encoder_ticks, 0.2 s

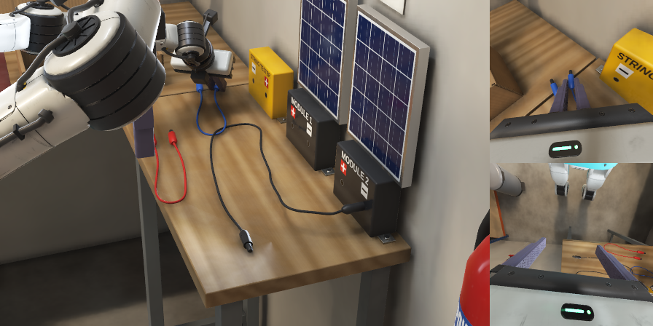R joints 121 12 -87 91 -60 98 -98, 373 3 285, 0 0 -100, 0 100 0, 128. L joints 72 47 -82 43 -139 56 73, 648 658 17, 37 61 -70, 86 -52 0, 16. Torso joints 361. Camera 260 -918 767, 24 83 -51, 96 -27 1
3420,2187,1053,3087,1370,3160,932,128,2862,2588,1115,2540,468,2683,2879,16,361

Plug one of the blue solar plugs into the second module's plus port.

3421,2188,1054,3089,1370,3160,933,128,2882,2609,1120,2576,473,2713,2866,0,361
